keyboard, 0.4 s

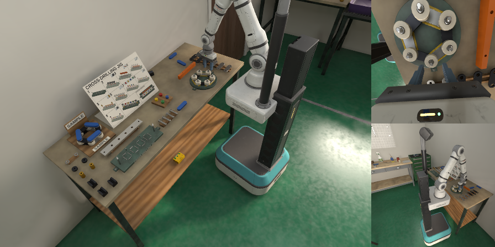R 71 1062 1459, -1 100 0, -74 -1 67, 47. Base. Camera 1136, -6 75 66, 100 8 0

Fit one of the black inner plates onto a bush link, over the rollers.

> a2 r8 w81 q5 x3
